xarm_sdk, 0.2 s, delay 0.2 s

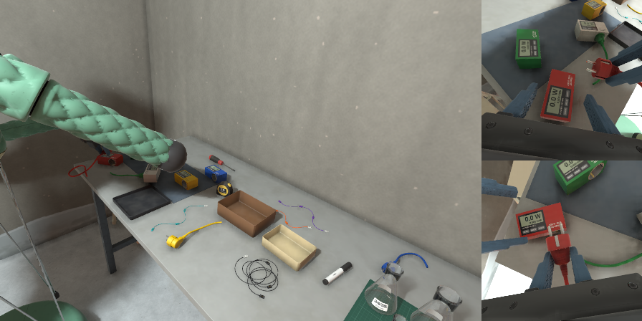R 583 40 105, 38 11 -92, 29 -96 0, 28. L 647 129 97, 23 -71 -67, -95 -30 0, 79. Base. Camera -175 -1043 674, 82 37 -44, 45 -89 7
right.set_servo_cartesian([583.4, 40.4, 105.4, 179.9, -23.4, 16.7])
right.set_gripper_position(218)
left.set_servo_cartesian([646.7, 129.4, 96.5, -179.9, -48.2, -72.6])
left.set_gripper_position(611)
base.move(0.0, 0.0, 0.0)

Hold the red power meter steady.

right.set_servo_cartesian([575.3, 45.4, 78.7, 180.6, -22.9, 17.4])
right.set_gripper_position(2)
left.set_servo_cartesian([646.8, 129.5, 91.9, -179.9, -48.2, -72.5])
